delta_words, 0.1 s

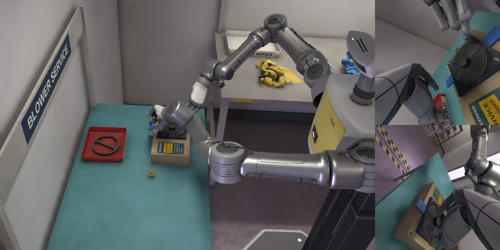R 62 1044 1281, -50 87 1, -11 -5 -99, 29, tips 13 19 134, 17 82 135, 7 46 77, -11 43 68. L -84 1041 1177, -49 87 -1, 18 8 -98, 30, tips 13 -19 134, 17 -83 135, 7 -47 78, -11 -43 69. Base. Camera 1162, 4 65 76, 100 -6 0

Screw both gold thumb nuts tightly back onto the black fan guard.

R left 28 up 2 away 37 tipnear 1 cw 2 tipright 8 open 1t500500500i500500500m500501503r500500502 L right 3 near 52 tipaway 2 ccw 7 tipright 8 open 1t500500500i500500500m500500502r500500503 B500500500
